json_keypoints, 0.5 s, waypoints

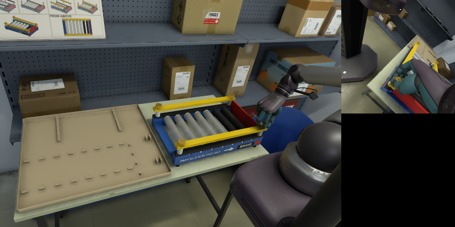R 376 -198 127, -2 1 -100, -20 98 1, 6, tips 26 41 121, 23 59 125, 4 65 125, -10 43 56, -22 42 51. Base. Camera -156 539 710, 71 -38 -59, -39 -91 13
{"arm": {"points": [377.6, -198.6, 246.8, 378.5, -210.9, 126.7, 373.1, -185.0, 126.9], "thumb": [26.1, 40.6, 121.0], "index": [23.0, 59.3, 124.5], "middle": [4.1, 64.8, 125.4], "ring": [-10.3, 43.1, 55.9], "little": [-22.0, 41.8, 50.9]}, "base": [0.0, 0.0, 0.000]}

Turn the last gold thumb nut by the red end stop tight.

{"arm": {"points": [379.2, -197.8, 247.5, 379.9, -207.2, 127.4, 375.4, -187.7, 127.6], "thumb": [20.1, 64.6, 110.0], "index": [19.8, 38.7, 117.2], "middle": [4.7, 42.3, 116.3], "ring": [-10.6, 42.7, 55.4], "little": [-21.6, 41.7, 50.8]}, "base": [-0.2, 0.4, 0.001]}
